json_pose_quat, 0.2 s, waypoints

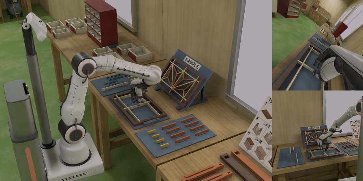R 500 209 45, -3 7 -100, -9 99 7, 13, tips 21 49 177, 33 84 179, 9 83 178, -14 58 87, -31 56 78. Base. Camera -160 -1535 1233, 30 80 -51, 93 -36 -2
{"arm": {"position": [0.500, 0.209, 0.045], "rotation": [0.012, 0.043, -0.998, -0.037], "gripper": 0.013, "thumb": [0.021, 0.049, 0.177], "index": [0.033, 0.084, 0.179], "middle": [0.009, 0.083, 0.178], "ring": [-0.014, 0.058, 0.087], "little": [-0.031, 0.056, 0.078]}, "base": [0.000, 0.000, 0.000]}

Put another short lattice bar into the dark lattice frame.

{"arm": {"position": [0.501, 0.201, 0.051], "rotation": [0.005, 0.048, -0.999, 0.000], "gripper": 0.012, "thumb": [0.021, 0.050, 0.176], "index": [0.033, 0.083, 0.178], "ring": [-0.014, 0.058, 0.090], "little": [-0.030, 0.054, 0.082]}}
